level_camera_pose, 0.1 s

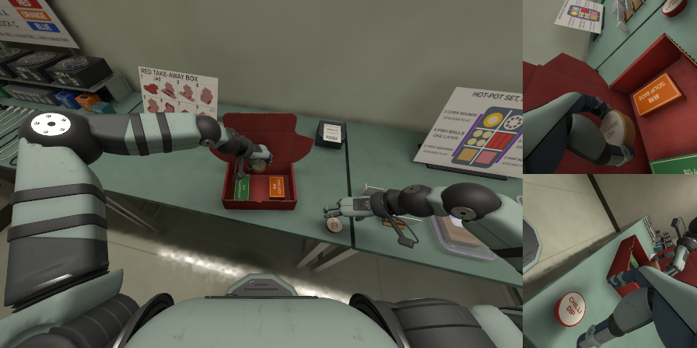R 250 517 211, 3 99 17, -98 0 19, 81, tips 12 -9 104, 20 85 106, 5 87 105, -9 34 55. L -8 493 395, -6 98 17, -91 1 -41, 46, tips 12 -7 104, 20 -65 105, 5 -66 105, -8 -36 47. Base. Head 0 54. Camera 1433, 0 81 59, 100 0 0
R562629303503599517402500519081t500500500i500500500m500500500r500500500 L498623349494598517409501459046t500500500i500500500m500500500r500500500 B500500500 E500500

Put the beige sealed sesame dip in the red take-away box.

R563629303i500502500 L498623349494598517409501459031t499479498i500511498m500512497r499499500
